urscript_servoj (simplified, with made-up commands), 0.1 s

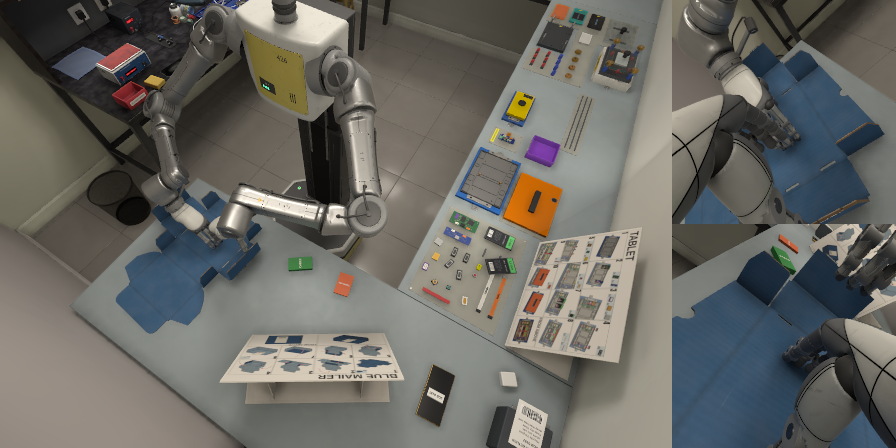R joints 39 35 -54 100 71 -59 -34, 564 -52 16, 2 3 -100, 3 100 3, 104, tips 9 -11 132, 25 111 135, 6 113 135, -11 113 131. L joints 50 51 -58 116 79 -64 -24, 553 118 134, 5 11 -99, 0 99 11, 90, tips 10 1 134, 25 -106 136, 6 -105 136, -11 -106 131. Torso joints 809. Base. Camera 754 657 1092, -40 -28 -87, -57 82 0
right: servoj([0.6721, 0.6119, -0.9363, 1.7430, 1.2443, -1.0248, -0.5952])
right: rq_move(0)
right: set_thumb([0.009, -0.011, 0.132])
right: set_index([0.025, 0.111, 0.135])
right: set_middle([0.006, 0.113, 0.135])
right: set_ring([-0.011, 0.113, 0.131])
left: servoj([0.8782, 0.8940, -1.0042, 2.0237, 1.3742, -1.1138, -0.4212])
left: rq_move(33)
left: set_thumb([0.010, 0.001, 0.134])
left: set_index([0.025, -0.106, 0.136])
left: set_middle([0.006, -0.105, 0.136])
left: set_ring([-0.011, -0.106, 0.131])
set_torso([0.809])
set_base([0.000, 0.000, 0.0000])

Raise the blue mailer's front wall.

right: servoj([0.6702, 0.5945, -0.9517, 1.7012, 1.2441, -1.0224, -0.6106])
right: rq_move(29)
right: set_thumb([0.010, -0.006, 0.133])
right: set_index([0.025, 0.113, 0.134])
right: set_middle([0.003, 0.113, 0.137])
right: set_ring([-0.011, 0.114, 0.131])
left: servoj([0.8112, 0.9251, -1.0092, 2.1426, 1.2371, -1.0589, -0.3749])
left: rq_move(55)
left: set_thumb([0.011, -0.004, 0.134])
left: set_index([0.025, -0.101, 0.136])
left: set_middle([0.006, -0.100, 0.136])
left: set_ring([-0.011, -0.101, 0.131])
set_torso([0.808])
set_base([0.000, 0.000, -0.0003])
